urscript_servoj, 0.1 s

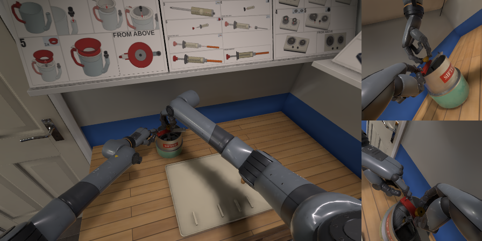R joints 43 27 -28 69 42 -60 -1, 738 -174 175, 0 0 -100, 89 45 0, 22, tips 17 29 123, 25 68 124, 6 66 124, -13 40 66. L joints 46 16 -56 59 52 -13 -4, 722 -72 119, 32 -34 -89, -61 64 -46, 0, tips 35 -77 94, 30 -110 121, 6 -40 65, -13 -37 60. Torso joints 839. Base. Camera 146 -28 743, 71 -25 -66, -33 -94 0
servoj([0.7449, 0.4663, -0.4868, 1.2099, 0.7416, -1.0471, -0.0164]) # right
rq_move(197) # right
set_thumb([0.017, 0.029, 0.123]) # right
set_index([0.025, 0.068, 0.124]) # right
set_middle([0.006, 0.066, 0.124]) # right
set_ring([-0.013, 0.040, 0.066]) # right
servoj([0.8096, 0.2726, -0.9722, 1.0320, 0.9003, -0.2300, -0.0728]) # left
rq_move(255) # left
set_thumb([0.035, -0.077, 0.094]) # left
set_index([0.030, -0.110, 0.121]) # left
set_middle([0.006, -0.040, 0.065]) # left
set_ring([-0.013, -0.037, 0.060]) # left
set_torso([0.839])
set_base([0.000, 0.000, 0.0000])

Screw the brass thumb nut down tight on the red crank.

servoj([0.8715, 0.4776, -0.4757, 1.0042, 1.1137, -1.1034, -0.5869]) # right
rq_move(202) # right
set_thumb([0.017, 0.032, 0.123]) # right
set_index([0.026, 0.066, 0.124]) # right
set_middle([0.006, 0.068, 0.124]) # right
servoj([0.8260, 0.2647, -0.9911, 1.0004, 0.9240, -0.2421, -0.0817]) # left
set_index([0.029, -0.096, 0.124]) # left
set_base([0.000, 0.000, -0.0003])
